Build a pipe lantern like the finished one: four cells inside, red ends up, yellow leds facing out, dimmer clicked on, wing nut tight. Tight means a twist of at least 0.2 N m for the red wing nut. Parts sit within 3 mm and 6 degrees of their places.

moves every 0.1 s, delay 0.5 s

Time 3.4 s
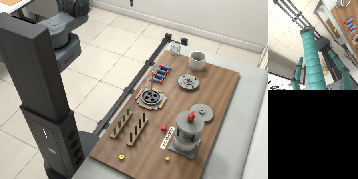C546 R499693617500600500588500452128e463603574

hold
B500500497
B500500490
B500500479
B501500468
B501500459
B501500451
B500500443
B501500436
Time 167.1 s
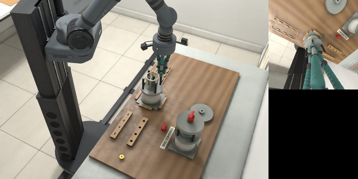C546 R533719490501600500575499434008e492603486

R500509499
R500508500
hold
hold
R500500500
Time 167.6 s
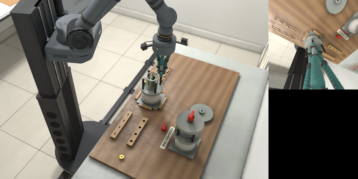C546 R533720490500600500575500434008e493603486

hold
R500500500500500500510
R500500500500500500507
hold
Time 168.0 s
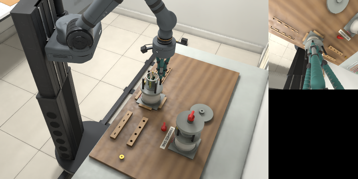C546 R533723490500600500575500434008e494605486

hold
hold
hold
hold
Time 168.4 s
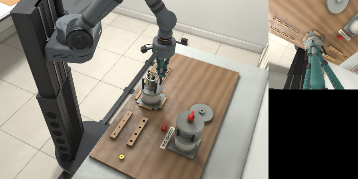C546 R533723490501600500575500434013e494605486

hold
R500490500
R501481499
R507482496
R515489491500499500524
R528499484500498501500
R538508479500496501500
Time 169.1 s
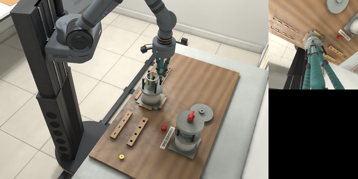C546 R533723490501600500575500434015e494605486

R543514476500495500500
R543516475499494499500
R542518475499494499500e531532489
R542521476499494499500
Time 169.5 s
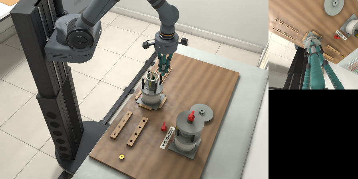C546 R536716488501600501575500434016e493602485

R542524477499494499500
R541527478499494499500
R538531479500495498500
R533535481500495498500
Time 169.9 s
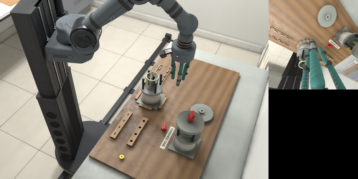C546 R554721478499600501580501440039e507612480

R523537487499496498500
R514536493
R507528497
R502520499
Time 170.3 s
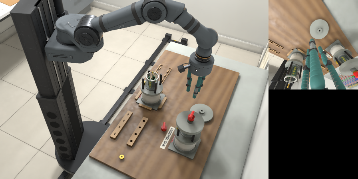C546 R572731467499600500585501447039e522630476

R501510500
hold
R500500500
hold
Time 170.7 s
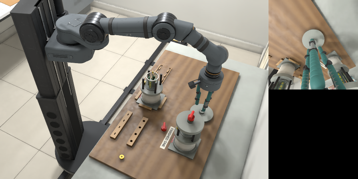C546 R582746461499600501588501452039e531649474

hold
hold
R500505500
R500509500
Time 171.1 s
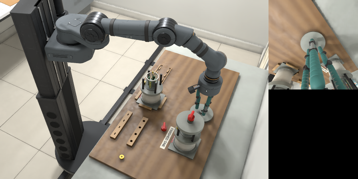C546 R583752461500600500588500452039e531652475

R500509500
R501507500
hold
hold
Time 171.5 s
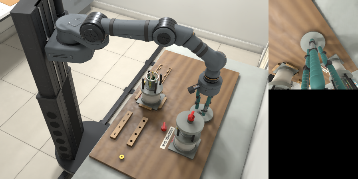C546 R583752461501600500588499452039e531652474

R500500499500500500490
R500500500500500500476
R500500500
hold
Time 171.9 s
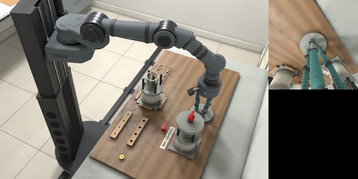C546 R583756461500600500588500452039e532655475

hold
hold
hold
hold
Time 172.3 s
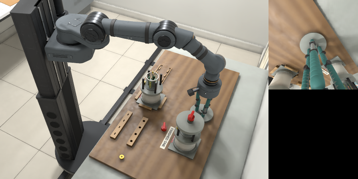C546 R583756461501600500588500452031e532655475

hold
hold
R498490500
R496479501
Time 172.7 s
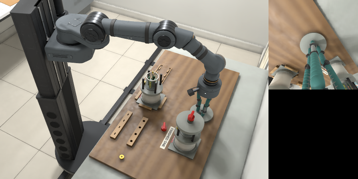C546 R583756461501600500588499452024e532655475

R490469504
R484464507
R478460509e482460500
R473459511e476459501
R470458512
R468459513
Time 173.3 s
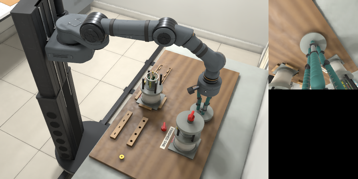C546 R582751461501600500588499452024e530651474

R466461515501499502500
R465463515
R464465515
R461467516
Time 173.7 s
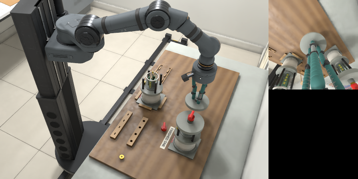C546 R573734465502600499588498452024e522632475

R459470517
R458474518
R456480518
R456486518
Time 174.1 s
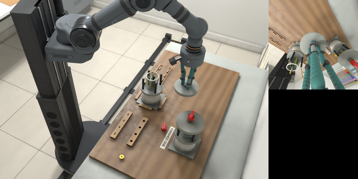C546 R559717471501600500588499453024e507613477

R461496516
R469505513
R483512508
R494514503
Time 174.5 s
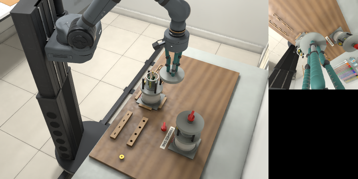C546 R541704478502600500588499453024e490600480

R499510501
hold
hold
hold
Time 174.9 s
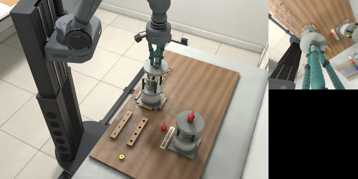C546 R524702486501600500588499453024e476593483

hold
hold
hold
hold
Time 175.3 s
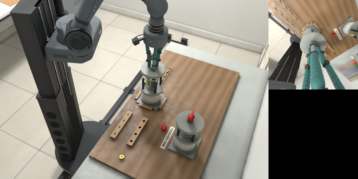C546 R523706486500600500588500453024e478594483

hold
R501501500
R501506501
R500510501
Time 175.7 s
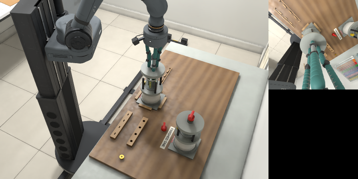C546 R523706486500600500588500453024e478594483

R500510500
R500508499
hold
R500501500
hold
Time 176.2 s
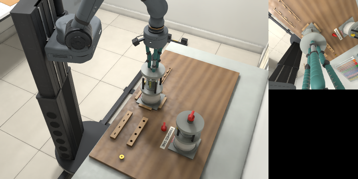C546 R523707487500600500588500453024e478595483

hold
R500506500
R500512500
R500512500e503507499
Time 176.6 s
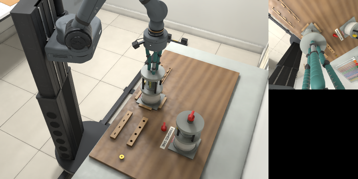C546 R523710487500600500588500453024e480596483

R500509500
R499506500
R500506500
hold
hold
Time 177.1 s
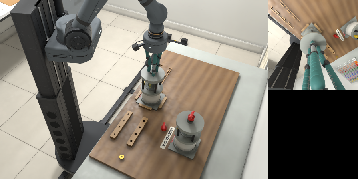C546 R523714487500600500588500453024e482597483

hold
R500500500499500500510
hold
hold
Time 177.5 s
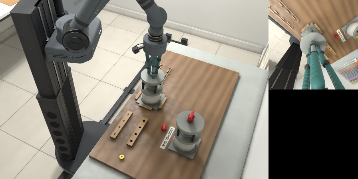C546 R523717487500600500588500453024e484599483

hold
hold
hold
hold
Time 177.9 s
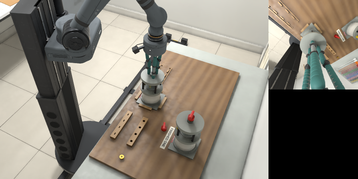C546 R523717487500600499588500453026e484599483

hold
R499490500
R499480499
R499479497
R497483492
R492490480
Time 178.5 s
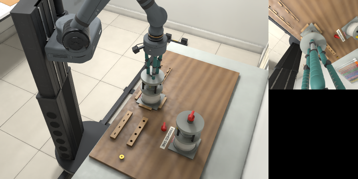C546 R523717487500600499588500453034e484599483

R487497468500500500497
R483504459500500500497
R481508455
R481512455500500500500
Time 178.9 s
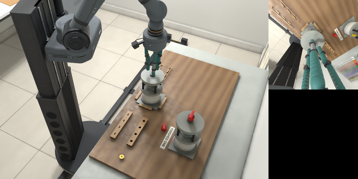C546 R522709486500600499588499453034e480596483

R482514456
R482516456
R482517456
R482518457
